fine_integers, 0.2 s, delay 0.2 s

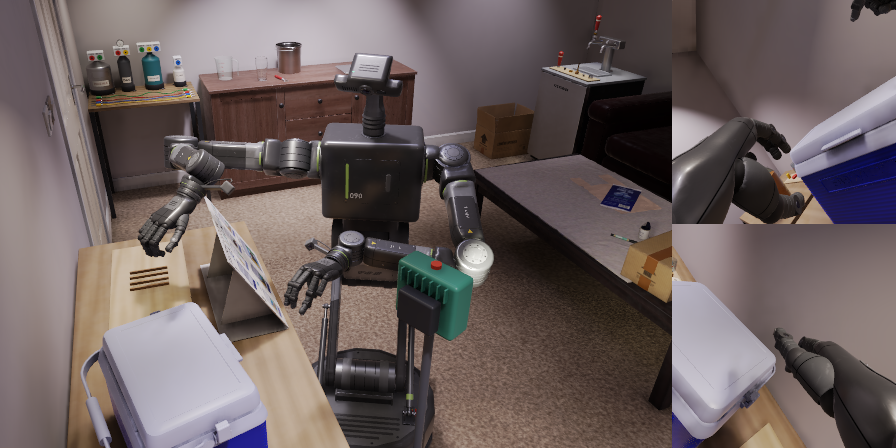R 449 -448 1113, 24 -7 -97, 82 -51 24, 0, tips 64 95 80, 23 80 105, 5 84 111, -14 79 106, -32 68 91. L 491 -148 1022, 69 -34 -64, -58 28 -77, 50, tips 15 -14 124, 24 -80 125, 6 -79 125, -10 -40 66, -21 -39 59. Base. Camera 1511 43 1817, -87 -9 -49, -10 99 0
44947,-44795,111289,25702,14447,2663,0,6409,9523,7999,2310,8045,10507,453,8392,11083,-1352,7870,10562,-3153,6837,9103,49060,-14839,102190,-13246,21226,-9875,5014,1519,-1441,12428,2359,-7961,12533,634,-7948,12489,-1035,-3981,6597,-2105,-3904,5931,0,0,0

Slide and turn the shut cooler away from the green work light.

done
